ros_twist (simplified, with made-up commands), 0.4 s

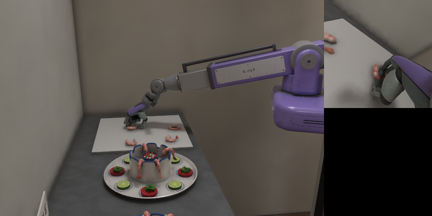R 727 33 8, 0 0 -100, 98 19 0, 0, tips 18 35 104, 19 60 104, 7 32 74, -8 28 68, -17 31 59. Base. Camera 244 1231 532, 27 -91 -31, -96 -28 -1

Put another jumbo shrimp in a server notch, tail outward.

twist: {linear: {x: -0.028, y: 0.084, z: 0.070}, angular: {x: 0.00, y: 0.01, z: 0.22}}
gripper: {position: 0.000}
thumb: {thumb_x: 0.000, thumb_y: 0.000, thumb_z: 0.000}
index: {index_x: 0.000, index_y: 0.000, index_z: 0.000}
middle: {middle_x: 0.000, middle_y: 0.000, middle_z: 0.000}
ring: {ring_x: 0.000, ring_y: 0.000, ring_z: -0.004}
little: {little_x: 0.000, little_y: 0.000, little_z: 0.000}
cmd_vel: {linear: {x: 0.000, y: 0.000}, angular: {z: 0.000}}
